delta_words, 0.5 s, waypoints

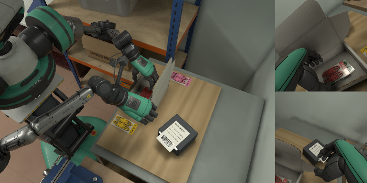R 11 662 365, 16 93 32, 88 0 -47, 26, tips 15 27 124, 21 67 126, 4 68 125, -12 68 122, -28 70 109. L 6 763 544, -3 100 -5, -89 0 46, 61, tips 15 -8 124, 21 -85 126, 4 -85 125, -13 -85 122, -28 -87 109. Base. Camera 888, -2 83 55, 100 3 0

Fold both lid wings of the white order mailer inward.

R up 1 tipaway 0 open 1t500500500i500500499m500500500l500500500 L right 3 up 16 away 15 tipnear 2 tipleft 1 close 11t500492500i500506499m500508500r500508500l500508500 B500500500
